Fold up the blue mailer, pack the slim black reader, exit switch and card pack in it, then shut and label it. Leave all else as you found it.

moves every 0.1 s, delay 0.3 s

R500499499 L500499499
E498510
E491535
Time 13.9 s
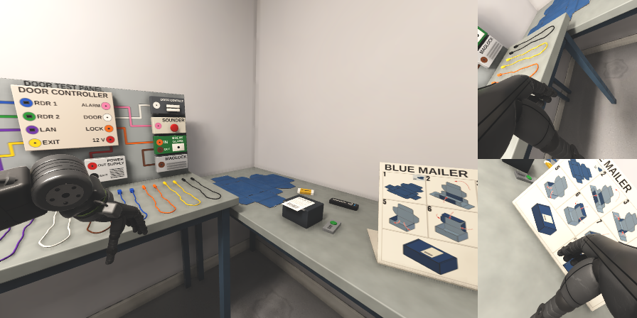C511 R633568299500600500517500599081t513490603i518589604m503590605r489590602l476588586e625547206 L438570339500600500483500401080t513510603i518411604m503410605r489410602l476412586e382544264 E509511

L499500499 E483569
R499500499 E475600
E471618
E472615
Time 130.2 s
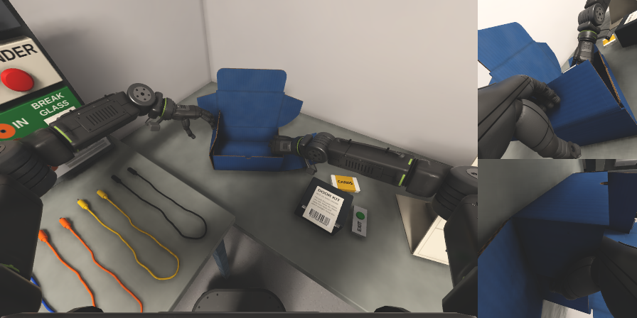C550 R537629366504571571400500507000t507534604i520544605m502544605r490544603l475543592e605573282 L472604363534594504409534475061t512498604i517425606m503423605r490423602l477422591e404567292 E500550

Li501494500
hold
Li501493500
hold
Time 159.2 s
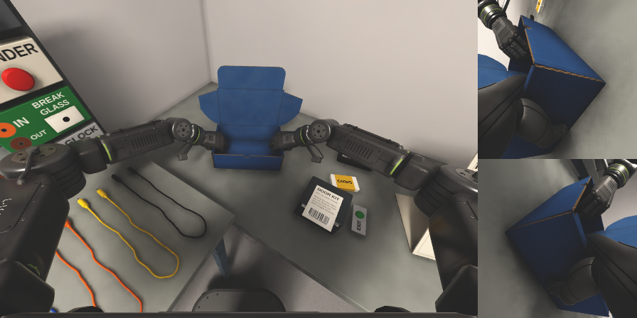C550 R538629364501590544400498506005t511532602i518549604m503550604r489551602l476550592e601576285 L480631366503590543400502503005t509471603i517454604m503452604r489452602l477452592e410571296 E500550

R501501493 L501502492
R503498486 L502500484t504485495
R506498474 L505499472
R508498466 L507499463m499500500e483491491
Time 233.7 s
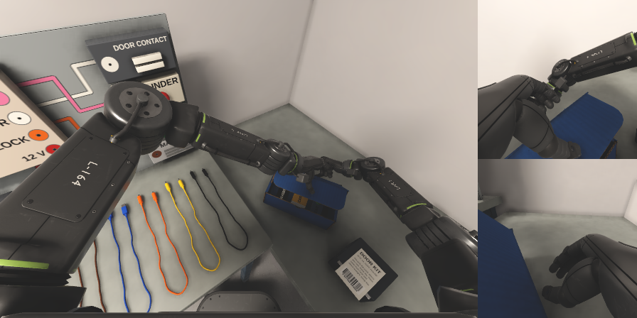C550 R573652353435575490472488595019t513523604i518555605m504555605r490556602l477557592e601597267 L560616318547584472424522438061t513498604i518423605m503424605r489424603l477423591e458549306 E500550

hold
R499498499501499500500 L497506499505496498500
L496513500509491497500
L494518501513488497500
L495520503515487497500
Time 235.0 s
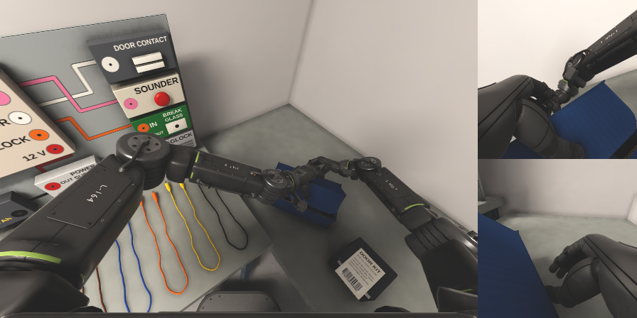C550 R572652354435575491471487595019t512524604i518555605m504555605r490556602l477557592e601597268 L560627322555583507442544432064t515500604i518423605m503424605r489424603l477423591e451577303 E500550

L500523499498501506500t494496500
L500520497496503508500t494496500
L499516496496503509500
Rt501499500 L499514495496503509500t496496501
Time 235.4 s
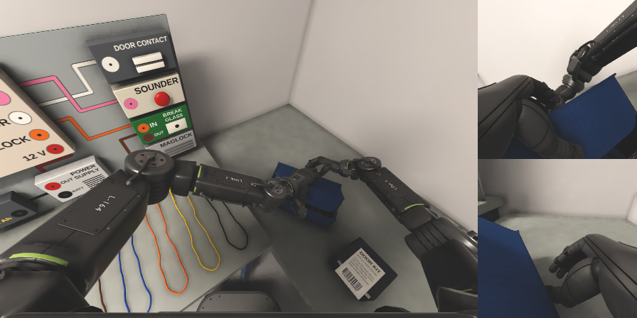C550 R572652354435575491471487595019t512524604i518555605m504555605r490556602l477557592e601597268 L560633323555583512445547431063t514499604i518423605m503424605r489424603l477423591e452583300 E500550

Rt501498501 L499510496497502507500t497495501
L499507497
Lt501493500i500502500r500500499l500503501
Rt502498500 Lt503490500i500504500m500503500r500501500
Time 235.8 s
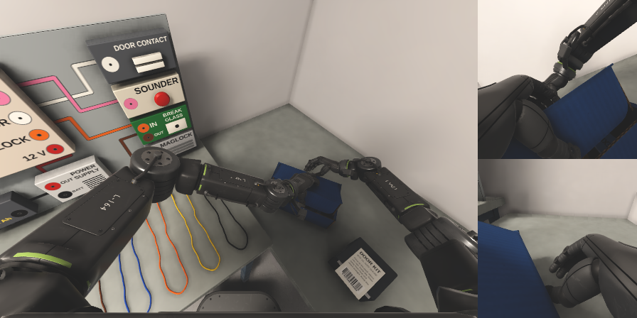C550 R572652354435575491471487595019t512524604i518555605m504555605r490556602l477557592e601597268 L560638322548588507439539431065t511500604i518423605m503422605r489423602l477423591e456579302 E500550

Lm500504500
Lt502492501r500502501
L500502499499500505500t500496500i500501500m500502500r500501500e506494501
L501502498497500511500t499501500i500499500m500499500r500500499
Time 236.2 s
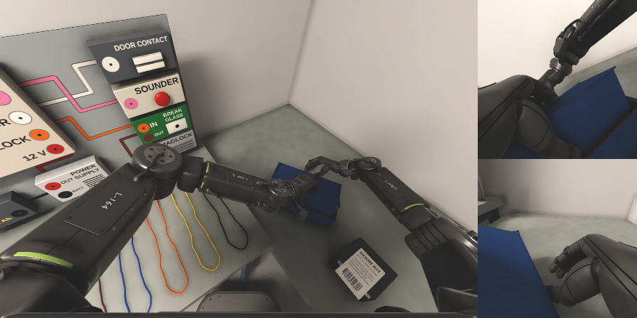C550 R572652354435575491471487595019t512524605i518555605m504555605r490556602l477557592e601597268 L560639321546589506438537431064t512499604i518424605m503421605r489422602l477426592e456578302 E500550

L502503498496501517500t499501500r500498500l500498499e526471505
Rt502498501 L502504498495501521500t499501500i500498500m500498500r500497500l500497499e531467504
L502506497494502523500t499501500i500497500m500498500r500497500l500496499e533470500
Rt502497501 L502506496494502523500t499502500i500497500m500497500r500497500l499495498e534474497
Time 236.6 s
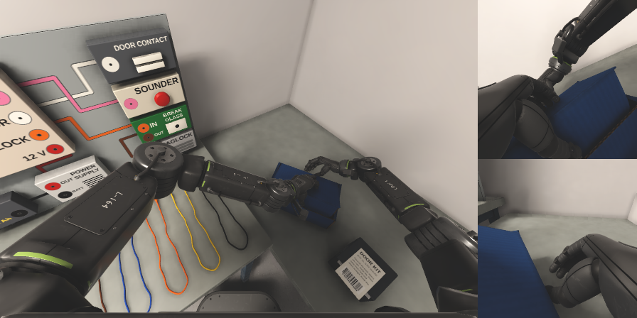C550 R572652354435575491471487595019t512524604i518555605m504555605r490556602l477557592e601597267 L560639321540591505436532431067t512501604i518423605m503420604r489422601l477427592e460574302 E500550

L502508496495502522500t500505500i500492500m500495501r500494500l499491496e532484494
L502510496497502519500m500495501l499491496e527496492
L501510496498502514500t501502500i500494499m500496501l500494498e519504493
Rt502497500 Li500500501m500497501
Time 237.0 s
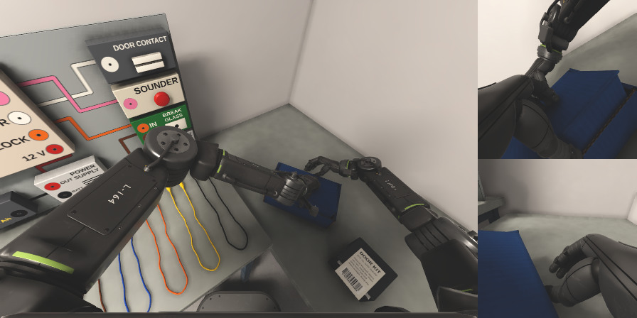C550 R572652353435575491471487595019t513524605i518555605m504555605r490556602l477557592e601597267 L560641320518598499429512430072t511503604i518420605m503417604r489419602l477423591e469566302 E500550

L499504497l500499500
L499502498500500502500m501498501
Lm501499501
hold
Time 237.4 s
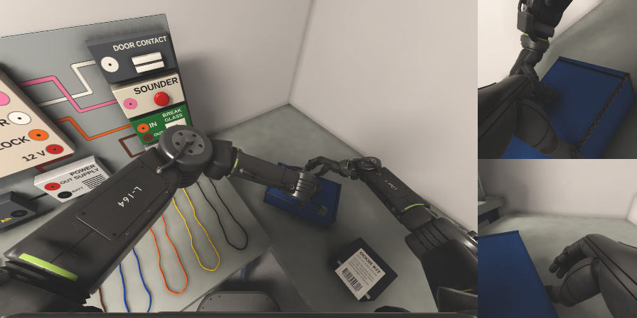C550 R571652353435575491471487595019t513523605i518555605m504555605r490556602l477557592e601597267 L560644320503600497427501431080t512506604i518413605m503413605r489414602l477417588e473566300 E500550

Li500499500m502500501
R502497498t502494500i500504500m500503500r500503500l500503500 L499498499t500496500m501502500r500504500
R513485495500501498500t502490500i500506500m500506500r500506500l500506500 L498479499t500494501i500502500m501504500r500506500l500502501e491498503
R527471490500501495500t502489500 L493460500t500494500r500506500e479499507
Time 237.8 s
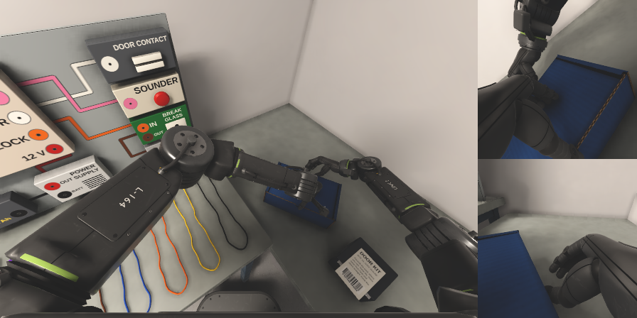C550 R572652353435575491471487595019t513523604i518555605m504555605r490556602l477557592e601597267 L560644320502600498427500431079t512506604i518416606m503412606r489414602l477415587e474566300 E500550

R537460480500502490500 L474455504500499500500t500495500i500503500m500504500r500506500e457505511
R538457471501502487500t500497500 L453463508500498500500t500496500i500503500m500504500r500506500l500502501e442510512
R528460469503503487500t499501501 L436473512501497500500t500495500i500503500m500504500r500506500e430509510
R513465473506502489500t499503500 L429478514501497500500t500495500i500503500m500505500r500506500e429500507
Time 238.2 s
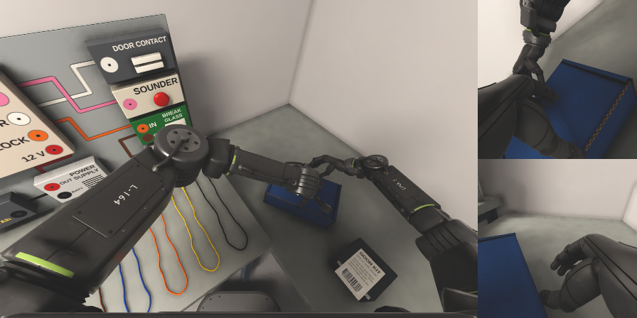C550 R578646351438578491471488595034t514515604i518561605m504561605r490561602l477563592e607593263 L558636319502600497427499431070t513500605i518418606m504416605r489421602l477417588e468566302 E500550

R485474484511501494500t499504500 L427481515501497500500i500503500m500505500r500506500l500502501e430491503
R459482495517499498500 L427482515501497501500t500496500m500505500r500506500l500502501e434483500
R441489503521498501500 L427482515500496501500t500496500i500503500m500505500r500505500l500503501
R433491507523498502500 L427482514500496501500t500496500m500505500r500505500l500504502
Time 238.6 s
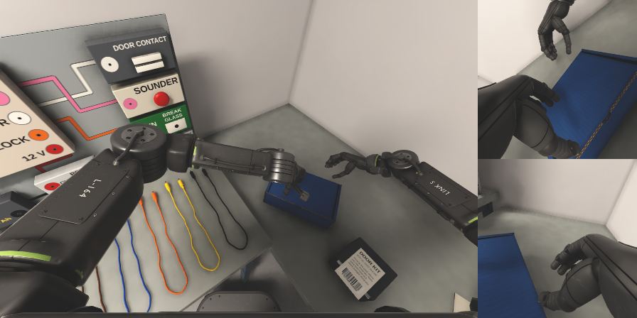C550 R585635343449586498472486595033t513516604i518561605m504561605r490561602l477563592e619582251 L538628324502600498429500429060t513494605i517422606m504422605r489428602l477418589e446567305 E500550

R431491508524498502500 L427482514500496501500t500496500i500502500m500505500r500505500
R432492508523499502500 L429482513t500496500i500502500m500505500r500505500l500506501e440481482
R443493505519500501500 L440484511500497501500t500496500i500502500m500505500r500504500l500507501e449482482
R456494502515502501500 L452487509t500497500i500502500m500505500r500505500l500506500e461486484
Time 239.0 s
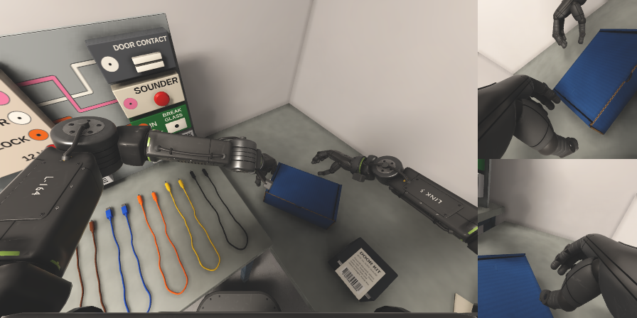C550 R566632346448584516471465589031t513517604i518561605m504561605r490562602l477563592e618585250 L515622329501600499432500426051t513490605i517425606m504428605r489435602l477423591e425562303 E500550

R463492499513502502500e499489517 L463491506500498500500t500497500i500502500m500505500r500504500l500505500e472490487
R470494497510503501500e503476524 L469492505t500497500i500502500m500505500r500504500l500505500
R473495497510505500500e502476525 L469492505501499500500t500496500i500502500m500506500r500504500l500506500
R467496497512508499500e495487525 L458489508501498501500t500496500i500503500m500505500r500504500l500505500
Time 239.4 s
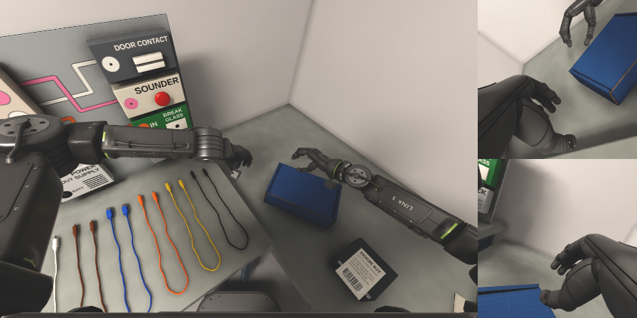C550 R548629348447578534472446580031t513517604i518561605m504561605r490562602l477563592e616588253 L498618333501600499434500425042t513486605i517427606m504435606r490441602l477431592e411557298 E500550

R456496495515511499500e486503524 L448487510501497501500t500496500m500506500r500504500l500505500
R448496491516513498500 L456489508t500496500i500503500m500506500r500504500l500505500
R447497487514516497500 L472493504t500496500i500503500m500506500r500504500l500505500
R451499482510519495500 Lt500496500i500504500m500506500r500504500l500505500
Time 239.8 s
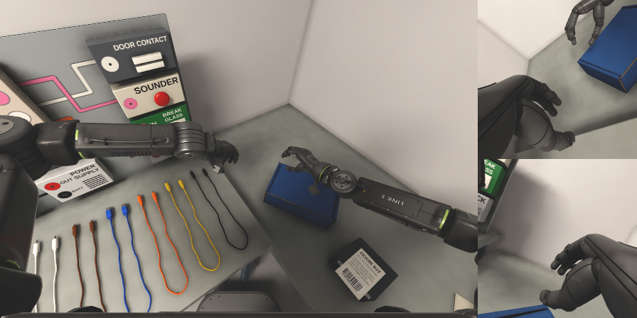C550 R539628348450573546477437575031t513517604i518561605m504561605r490562602l477563592e615583261 L487615335500600500436500424034t513482605i517430606m504441606r490445602l477437592e402554292 E500550

R457502478507521494500 Lt500495500i500505500m500506500r500504500l500505500
R463504473503522492500e464532515 Lt500495500i500506500m500506500r500504500l500505500
R467506469499521491500e463532512 Lt500496500i500506500m500506500r500504500l500505500
R472508464493519490500e464535503 Lt500495500i500507500m500506500r500504500l500505500
